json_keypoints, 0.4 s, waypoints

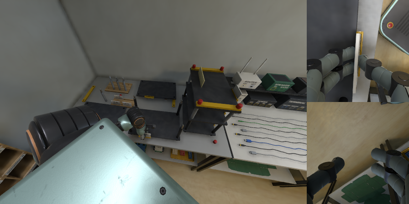R 226 -302 812, 9 -15 -98, 21 97 -12, 36, tips 0 -27 145, 12 26 147, -12 26 147. L 293 275 876, 11 -7 -99, -84 -55 -6, 0, tips 0 7 145, 12 -9 146, -12 -9 146. Base. Head 40 50. Camera 109 49 1542, 49 41 -77, 64 -77 0
{"right": {"points": [214.7, -284.3, 929.9, 220.2, -329.0, 815.2, 231.9, -274.8, 808.3], "thumb": [0.0, -27.1, 145.4], "index": [11.5, 25.8, 146.5], "middle": [-11.5, 25.8, 146.5]}, "left": {"points": [279.4, 283.4, 994.9, 284.8, 270.0, 875.4, 301.5, 280.9, 876.6], "thumb": [0.0, 6.8, 144.9], "index": [11.5, -9.0, 145.8], "middle": [-11.5, -9.0, 145.8]}, "base": [0.0, 0.0, 0.000], "head": [0.698, 0.874]}

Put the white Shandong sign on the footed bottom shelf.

{"right": {"points": [215.9, -284.1, 929.9, 221.0, -328.8, 815.1, 232.8, -274.2, 808.2], "thumb": [0.0, -27.4, 145.9], "index": [11.5, 26.2, 146.9], "middle": [-11.5, 26.2, 146.9]}, "left": {"points": [270.6, 296.7, 982.3, 282.2, 274.1, 864.6, 298.8, 285.1, 865.8], "thumb": [0.0, -6.5, 138.6], "index": [11.5, 2.7, 140.8], "middle": [-11.5, 2.7, 140.8]}, "base": [-0.3, 0.7, 0.000], "head": [0.686, 0.874]}
